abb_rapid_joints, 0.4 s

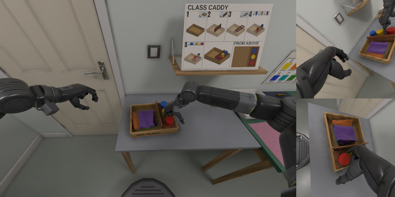R joints 85 44 -93 105 80 -67 10, 438 -144 111, -20 -27 -94, 57 75 -34, 72, tips 15 -12 123, 15 106 124, 6 44 75, -10 40 66, -21 39 59. L joints 74 85 -63 131 77 -48 22, 414 263 272, 23 -12 -97, -84 47 -26, 32, tips 15 -23 125, 24 -70 125, 6 -71 125, -10 -40 66, -21 -40 59. Torso joints 299. Base. Head 0 42. Camera 93 1 614, 72 0 -70, 0 -100 0
T_ROB_R: MoveAbsJ [84.9,43.7,-93.1,104.8,79.9,-66.5,9.8], vmax, fine, tool0;
T_ROB_R: g_MoveTo 71.8;
T_ROB_R: Set_thumb [14.7,-12.1,122.7];
T_ROB_R: Set_index [14.9,105.5,123.7];
T_ROB_R: Set_middle [6.1,43.8,74.7];
T_ROB_R: Set_ring [-10.0,40.3,65.7];
T_ROB_R: Set_little [-21.5,39.5,59.3];
T_ROB_L: MoveAbsJ [73.7,85.5,-62.9,131.0,77.2,-48.1,21.8], vmax, fine, tool0;
T_ROB_L: g_MoveTo 32.1;
T_ROB_L: Set_thumb [15.1,-23.2,124.6];
T_ROB_L: Set_index [24.0,-70.1,125.1];
T_ROB_L: Set_middle [6.4,-70.5,125.0];
T_ROB_L: Set_ring [-10.2,-40.0,65.9];
T_ROB_L: Set_little [-21.2,-39.5,59.3];
Set_torso [298.9];
Set_base [0.0,0.0,0.0];
Set_head [-0.1,42.0];

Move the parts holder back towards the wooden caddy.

T_ROB_R: MoveAbsJ [85.9,43.9,-92.4,105.3,80.9,-67.7,9.9], vmax, fine, tool0;
T_ROB_R: g_MoveTo 71.5;
T_ROB_R: Set_thumb [14.8,-12.2,122.6];
T_ROB_R: Set_index [15.4,105.8,123.5];
T_ROB_R: Set_middle [6.2,43.8,74.6];
T_ROB_R: Set_ring [-10.3,40.6,65.5];
T_ROB_R: Set_little [-21.3,39.5,59.3];
T_ROB_L: Set_thumb [15.3,-23.3,124.6];
T_ROB_L: Set_index [23.9,-70.9,125.3];
T_ROB_L: Set_middle [6.2,-71.3,125.8];
T_ROB_L: Set_ring [-10.3,-39.9,65.9];
T_ROB_L: Set_little [-21.5,-39.6,58.6];
Set_base [0.0,0.1,0.0];
